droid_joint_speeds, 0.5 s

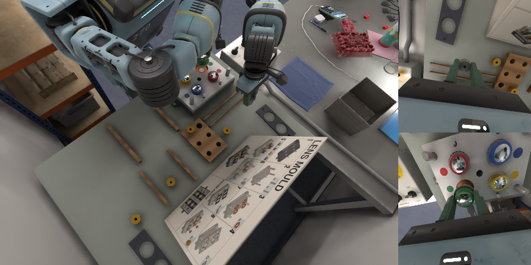R joints 130 9 -91 116 -80 85 -63, 333 30 106, 0 0 -100, -17 -98 0, 40. L joints 117 8 -82 80 77 -93 61, 568 -18 101, 20 -3 -98, -17 -99 -1, 26. Torso joints 387. Base. Camera 618 -463 712, -18 35 -92, 81 58 6

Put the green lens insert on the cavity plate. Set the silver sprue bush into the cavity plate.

[-0.07, -0.01, -0.07, 0.01, -0.09, -0.04, 0.01, 0.73, 0.00, 0.00, 0.00, 0.00, 0.00, 0.00, 0.00, 0.86, 0.000, 0.000, 0.000, 0.000]
